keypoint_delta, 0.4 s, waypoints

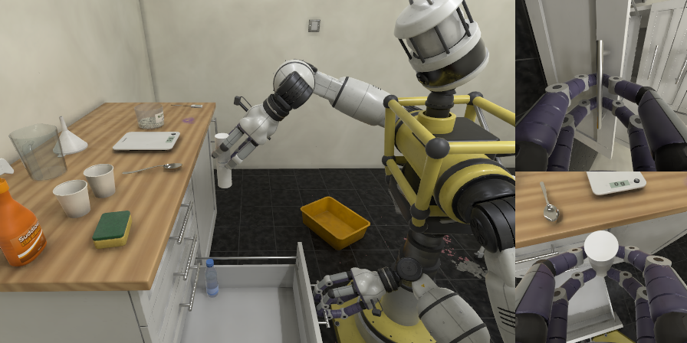R -112 467 964, -67 73 16, 23 -1 97, 36, tips 30 -30 234, 29 32 235, -29 26 234, -29 -24 233. L 236 969 739, -88 47 -1, -47 -88 -1, 0, tips 30 6 232, 29 -12 237, -29 -9 235, -29 9 233. Camera 1188, 0 48 87, 100 0 0

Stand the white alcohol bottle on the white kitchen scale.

R447368544503497491486498465t500517494i500475491m500485495r500515494 L501501500500499500500499500t500477488i500546473m500542476r500464480
